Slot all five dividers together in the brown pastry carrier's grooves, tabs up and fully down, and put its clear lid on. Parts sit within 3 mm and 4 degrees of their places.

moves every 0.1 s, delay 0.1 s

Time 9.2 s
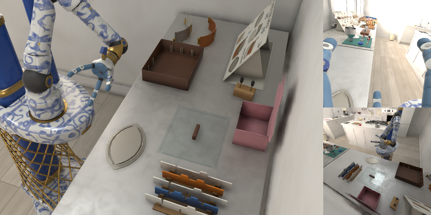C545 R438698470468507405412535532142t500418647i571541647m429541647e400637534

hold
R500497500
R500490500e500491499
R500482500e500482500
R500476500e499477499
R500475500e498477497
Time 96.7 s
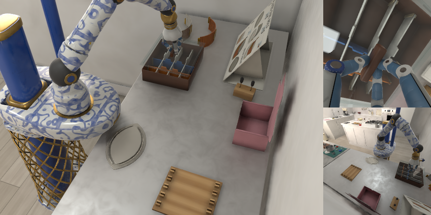C545 R517738584517598513593488465007t500478646i504504646m494504646e459634525

R501505498501497500500
R501506499
R500505500
R499503500
R500501499
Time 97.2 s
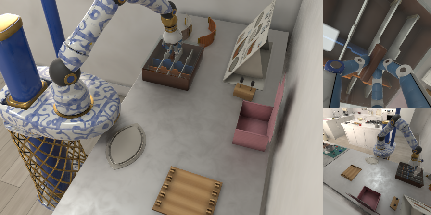C545 R518741584517597514594488467007t500478646i504504646m494504646e460635525

R501499497
R501499496
R501499497
hold
R500501500
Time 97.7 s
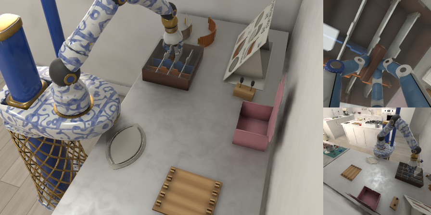C545 R518741583517597514594488467007t500478646i504504646m494503646e460635524

R499502500499500500500
R499502501498500499500
R499502501498500499500
R499503501498500499500
R499502501
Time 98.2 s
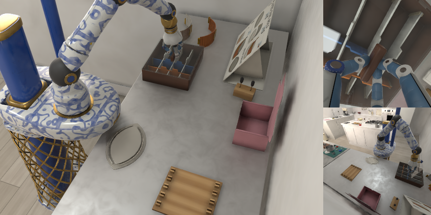C545 R518743583518598512594487468007t500478646i504504646m494504646e460636526

hold
R500501500
hold
hold
R500499500
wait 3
R500500500t500520491i477486481m523487482
Rt500503499i495497498m504497498
Rt500499500i501500500m499500500
Rt500499500i502500500m498500500
Rt500499499i503500499m498500499
Rt500498499i503501499m498501499
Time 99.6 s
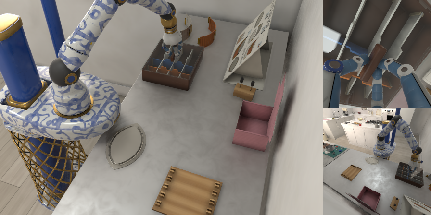C545 R518743583518598511594486468012t500475646i506505647m492505647e460636527

Rt500493499i510504499m490505499
Rt500486500i522511499m479511499
Rt500483501i524513500m478512500
Rt500482501i521512501m481511501
Rt500483501i517510501m484510501
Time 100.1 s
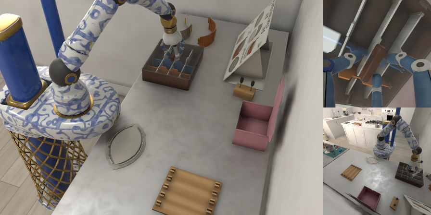C545 R518743583518598511594486468054t500459646i527516646m472516646e460636527

Rt500487500i511507500m488507500
Rt500490500i507504500m493504500
Rt500493500
R500497500t500495500
R500487500
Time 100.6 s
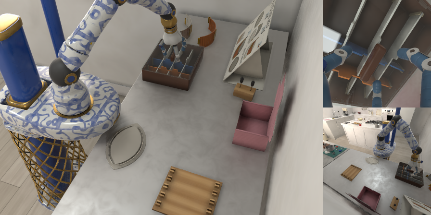C545 R518743583518598511594486468085t500443647i541524647m459524646e460636526

R498475499t500501500
R494464495501500499500t500505500
R487458489502500499500t500506500
R478459480503500499500t500506500
R470463473503500498500t500505500
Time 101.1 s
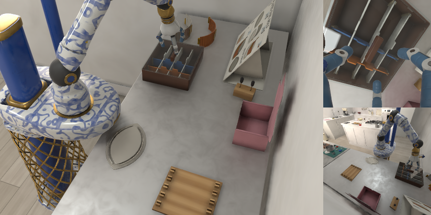C545 R514726580520597514593485467083t500446647i541524647m459524646e453628521

R465468470504500498500t500505500
R466474471504500499500
R473481476503500499500
R483488484
R492495493
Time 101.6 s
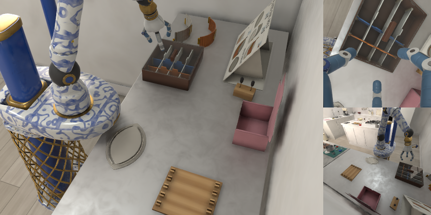C545 R498712566524595521593484466080t500451647i541524647m459524646e433614504

R498499498
hold
hold
hold
hold
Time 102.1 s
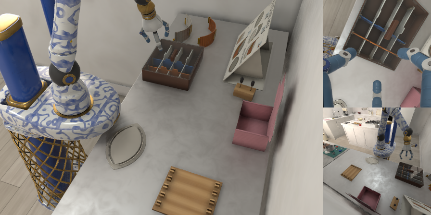C545 R497711565523595520593484466080t500452647i541524647m459524646e430613502

hold
hold
hold
hold
hold
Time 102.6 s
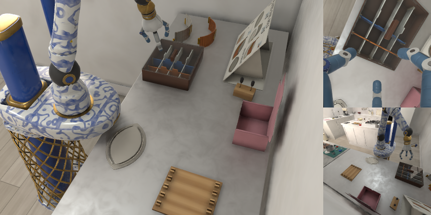C545 R497711565523595520593484466080t500452647i541524647m459524646e430613502

done
